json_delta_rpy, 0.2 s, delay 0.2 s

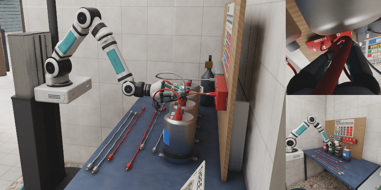R 769 -132 262, 100 0 -3, 2 32 95, 2, tips 0 -6 150, 18 -2 142, 12 9 147, 6 1 146, -7 2 150. Base. Camera 868 -1380 635, -21 93 -29, 97 23 0

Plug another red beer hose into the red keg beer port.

{"arm": {"grip": 0.02, "thumb": {"thumb_x": 0.0, "thumb_y": 0.9, "thumb_z": -0.9}, "index": {"index_x": -1.1, "index_y": 0.2, "index_z": -1.4}, "middle": {"middle_x": -0.5, "middle_y": -1.2, "middle_z": -1.3}, "ring": {"ring_x": 0.9, "ring_y": -1.3, "ring_z": -1.4}, "little": {"little_x": 1.9, "little_y": 0.0, "little_z": -1.4}}}
